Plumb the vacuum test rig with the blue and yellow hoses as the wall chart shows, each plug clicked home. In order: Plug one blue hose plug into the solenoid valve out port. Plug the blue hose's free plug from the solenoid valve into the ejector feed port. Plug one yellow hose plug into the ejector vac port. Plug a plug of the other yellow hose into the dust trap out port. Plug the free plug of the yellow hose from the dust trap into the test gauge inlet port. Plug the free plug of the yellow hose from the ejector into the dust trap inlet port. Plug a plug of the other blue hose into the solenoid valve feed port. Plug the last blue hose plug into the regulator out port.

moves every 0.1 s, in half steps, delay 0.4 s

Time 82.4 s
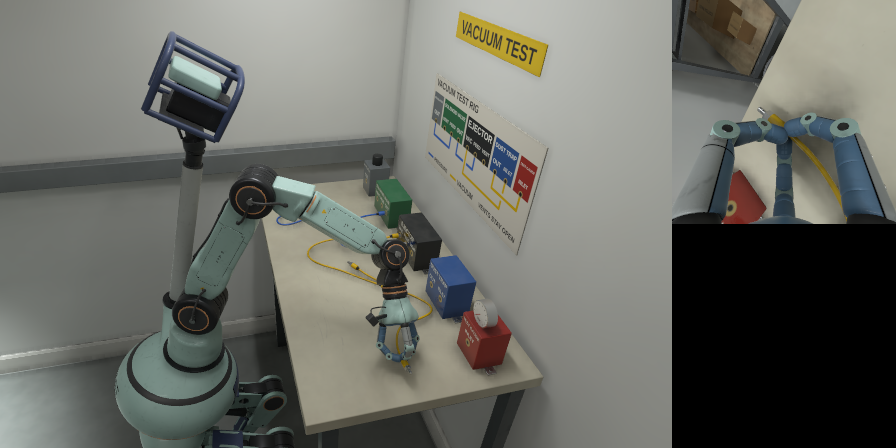C534 R544722436511579440486561578001t500496629i510503634m491505634e459636482

R498518500496520501500t500500499i488496490m510494491
Rt500493502i498501495m501500496
Rt500488504i505506498m494504499
Rt500488504i506507499m493505499
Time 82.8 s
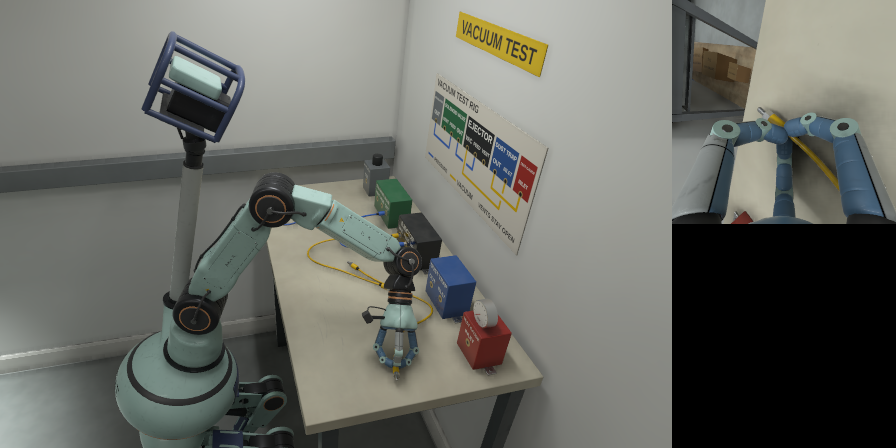C534 R541728436489574434513567573001t500495629i510503634m491505634e470642482

Rt500490503m492506501
Rt500496501i505506502m492506502
Ri505506502m494506502
Rt500501500i504506502m495506503
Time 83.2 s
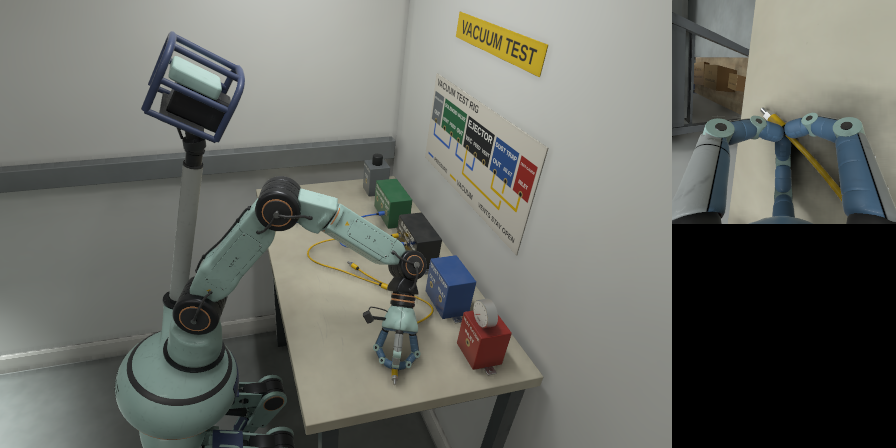C534 R541729436488574434514567573011t500485632i512505631m489505631e471643482

Rm496506503
Ri503506502
Rm497506503
Ri502505503m497506503
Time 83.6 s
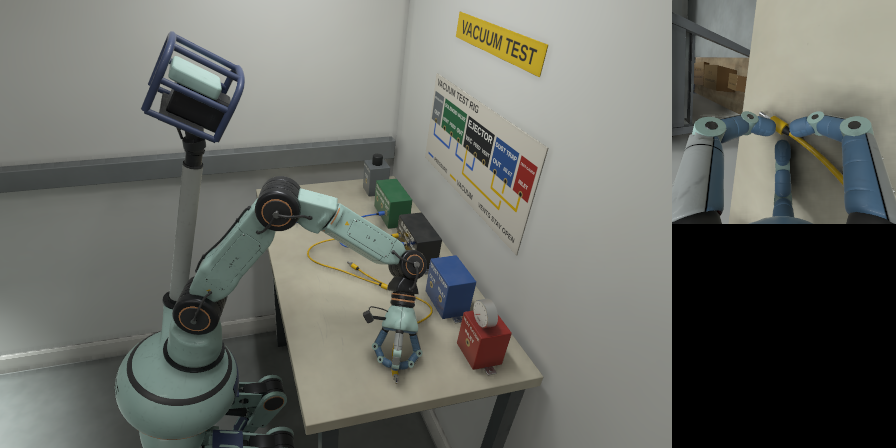C534 R541728436488574434514567573020t500482632i516508631m484508631e471643482

Ri502505503
Ri502505503m498506503
R500508498500496500500
R499504494502484500500
R496504491502474500500i501505502
R496510491500480500500m500505502
R499514496t500505500i497499500m505500500
R500516498500498502500i496497500m506498499
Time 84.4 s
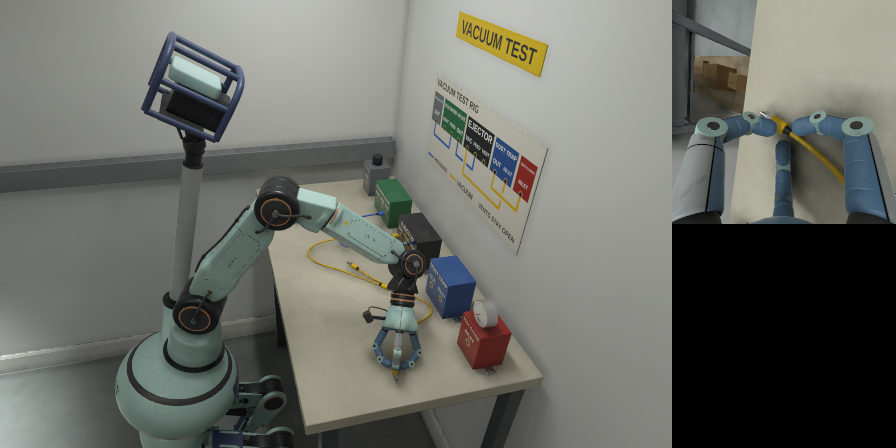C534 R541728435491575435511566574022t500482632i516510633m483510633e469642482

R499514496i496497499m507497498
Rt500504500i495498500m507499499
Rt500499500i495499500m506499499
Rm505499500
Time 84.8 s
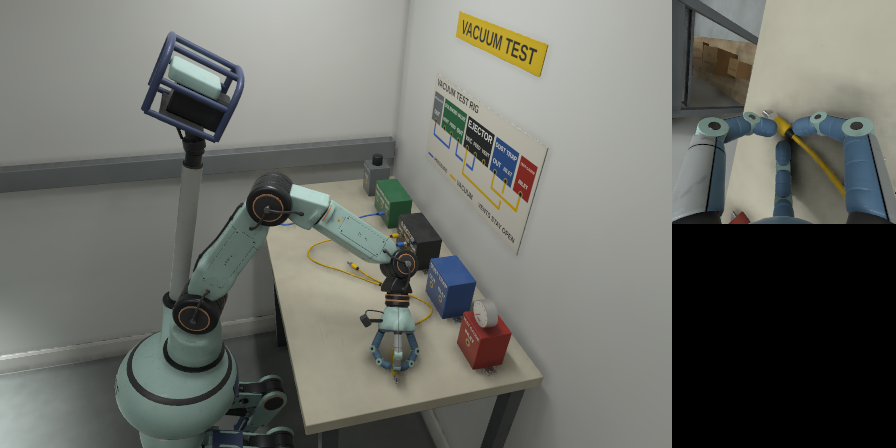C534 R541728435496576435505565576018t500486633i516508633m483508634e467640482

Ri499501500m501501500
Rt500503498i495499497m505500497
Rt500504498i496500497m504500497
R501500496
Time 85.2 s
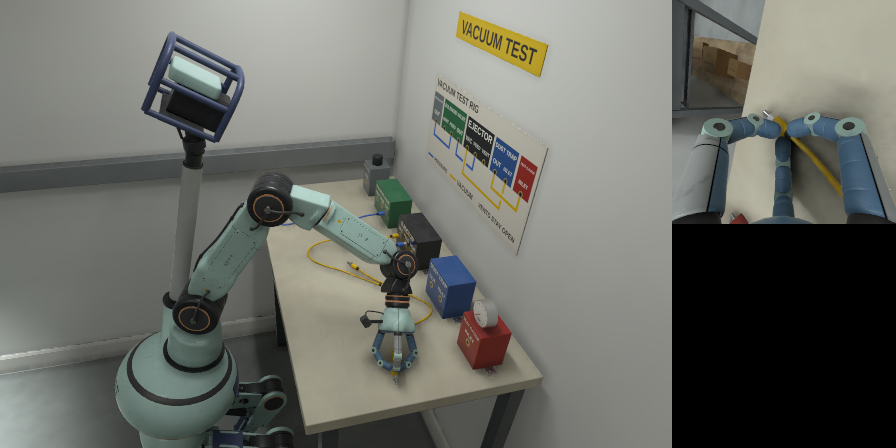C534 R540729435496576435505566575010t500486632i512505633m489505633e467640482

R501490496
R500476498i495499497m504499498
R500466500i494498497m505498498
R500466500t500502500i493497496m506498497
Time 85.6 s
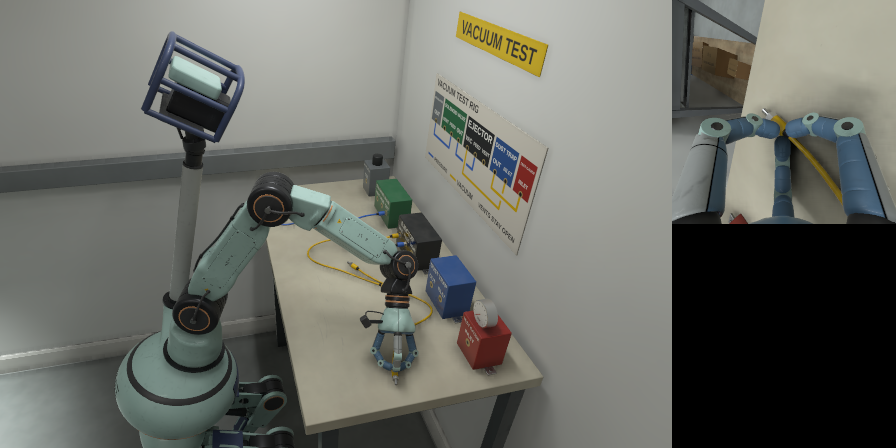C534 R540729434496576435505566575009t500487631i511505632m489505631e467640482

R500470500t500502499i493497495m507497496
R500482500t500503499i492497494m507497495
Rm508497494
Rt500503498i491496493m509496494
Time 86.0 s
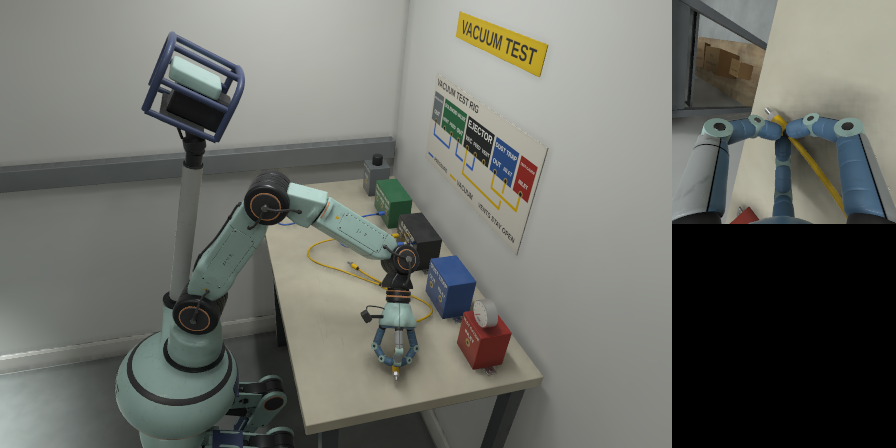C534 R540722434496575434504566575007t500489631i511505632m490504632e464639482

Rt500503498i490496493m510496493
Rt500504497
Rt500503499
hold
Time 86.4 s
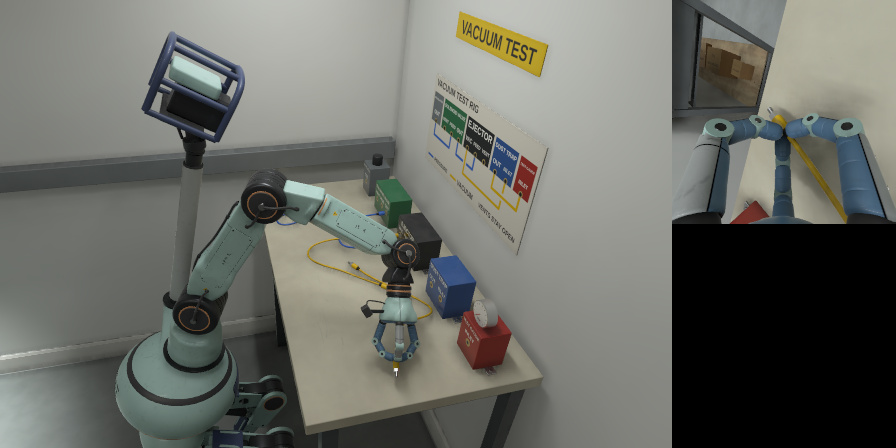C534 R540720434496575434504566575006t500490630i511505632m490504632e464638482

hold
R504490511494498499500
R507476524486498499500i490496494m510496494
R512456538481496502500t500502500
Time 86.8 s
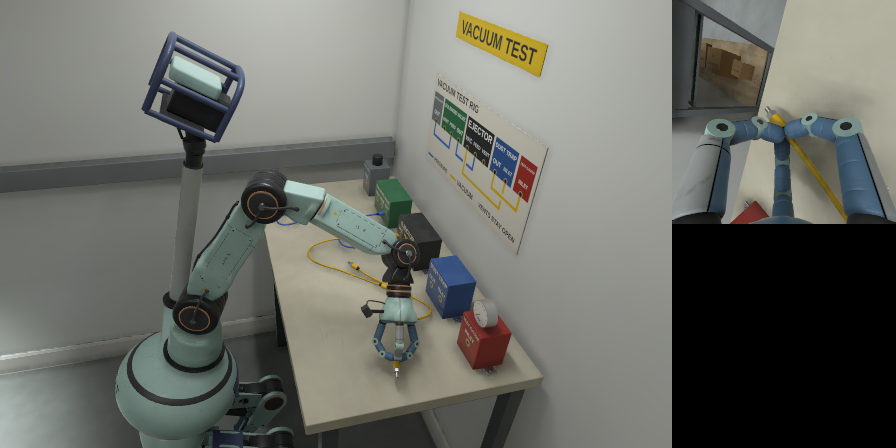C534 R540720434496575434504566575004t500492629i510504632m490503632e464638482

R514440546481492504500
R513430548484486506500t500503499i489496492m511496492
R512428544487482511500t500504498i487495491m513495491
R513426540490478514500t500505498i486494490m514494490
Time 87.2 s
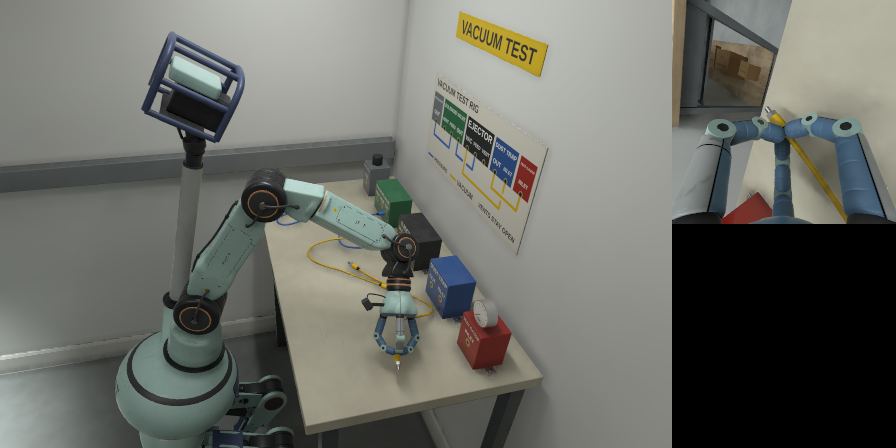C534 R542715439498569428503572569003t500492629i510504632m490503632e463638484

R512424538492476515500t500506497i485494489m515494489
R507420532492474517500
R507420530494472517500
R508418529494472515500t500506497
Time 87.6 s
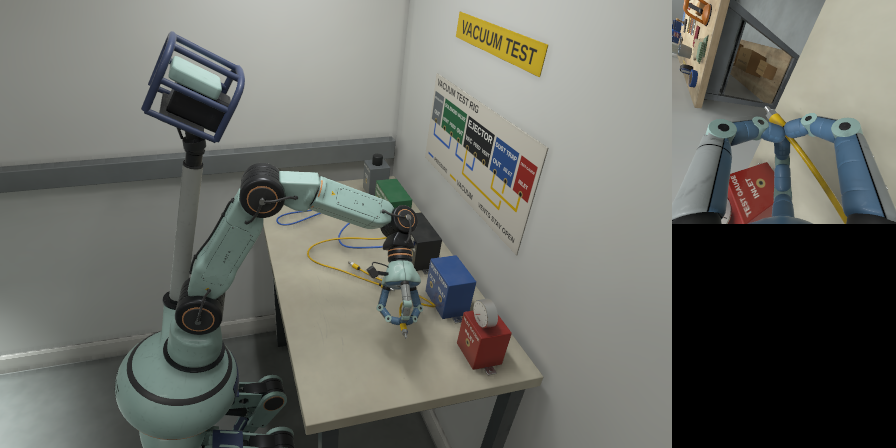C534 R545698449503562421488578561003t500493629i510503633m490503633e460636487

R504416526492474515500
R501416523491474512500
R500416518491476510500
R496414516489474510500
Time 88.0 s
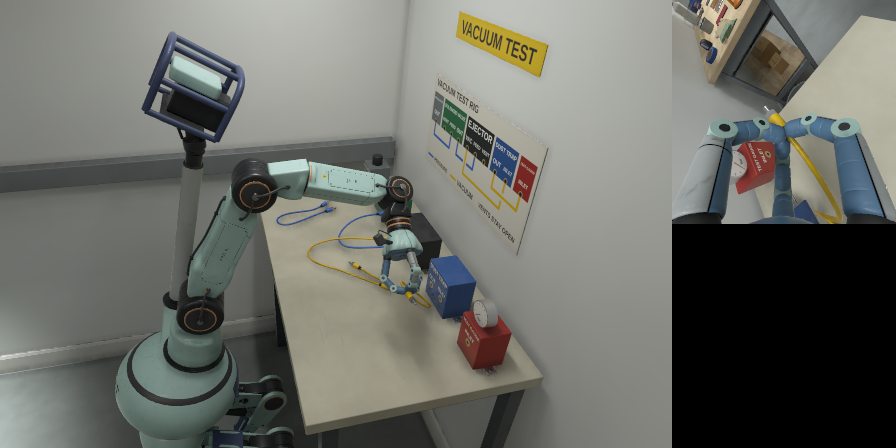C534 R547678457513558420464578551002t500494629i510504633m490504633e455634488

R495414511489472510500
R491412504488472507500
R488414497488472507500
R486414490490474508500
